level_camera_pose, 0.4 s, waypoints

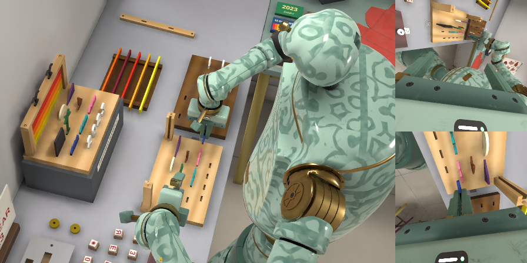R 157 1532 1155, 0 100 0, -97 0 23, 4. L 63 1330 802, 19 64 75, 16 -77 62, 110. Base. Camera 1628, 7 80 60, 100 -9 0
R539883539500600500403500523004 L516833451519564575516423562110 B500500500

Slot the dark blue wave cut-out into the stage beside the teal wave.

R530891503500600500403500523000
